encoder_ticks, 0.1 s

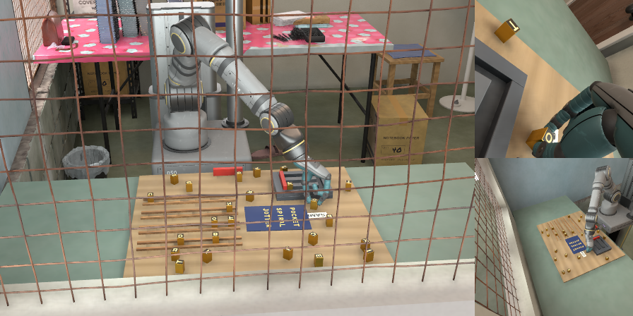R joints -4 31 34 101 -10 17 -30, 473 309 35, 16 -7 -99, 43 90 0, 5, tips 13 26 104, 13 51 105, 5 37 61. Torso joints 485. Base. Camera 1625 36 743, -89 7 -45, 8 100 -1
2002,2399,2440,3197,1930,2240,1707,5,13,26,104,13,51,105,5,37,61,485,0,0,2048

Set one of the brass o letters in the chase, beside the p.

2007,2388,2448,3192,1935,2256,1706,0,14,40,100,15,37,100,5,37,59,485,0,0,2048
